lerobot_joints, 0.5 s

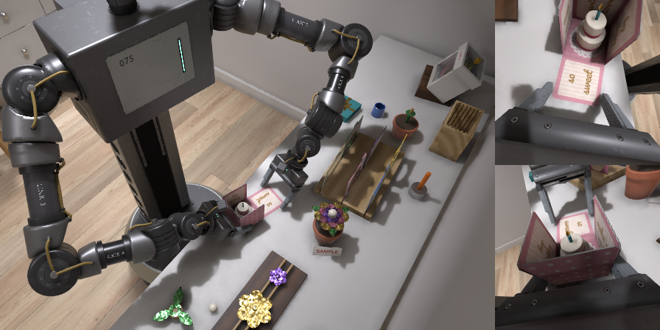R joints 44 30 -86 106 -23 -15 -133, 389 34 816, 9 82 -57, 99 -11 0, 91. L joints 70 46 -107 111 -39 -4 -131, 405 167 815, -6 -53 -85, -99 11 0, 90. Torso joints 780. Camera 823 -320 1806, -45 40 -80, 67 74 0
{"right_j1.pos": 43.5, "right_j2.pos": 30.3, "right_j3.pos": -86.4, "right_j4.pos": 106.3, "right_j5.pos": -23.4, "right_j6.pos": -15.0, "right_j7.pos": -133.5, "right_grip.pos": 83, "left_j1.pos": 70.0, "left_j2.pos": 45.6, "left_j3.pos": -106.9, "left_j4.pos": 110.5, "left_j5.pos": -38.7, "left_j6.pos": -3.7, "left_j7.pos": -130.7, "left_grip.pos": 82, "t1.pos": 779.7}

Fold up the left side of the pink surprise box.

{"right_j1.pos": 43.5, "right_j2.pos": 30.3, "right_j3.pos": -86.4, "right_j4.pos": 106.4, "right_j5.pos": -23.4, "right_j6.pos": -15.0, "right_j7.pos": -133.4, "right_grip.pos": 81, "left_j1.pos": 71.0, "left_j2.pos": 45.6, "left_j3.pos": -106.6, "left_j4.pos": 112.0, "left_j5.pos": -40.1, "left_j6.pos": -4.6, "left_j7.pos": -129.0, "left_grip.pos": 73, "t1.pos": 779.3}
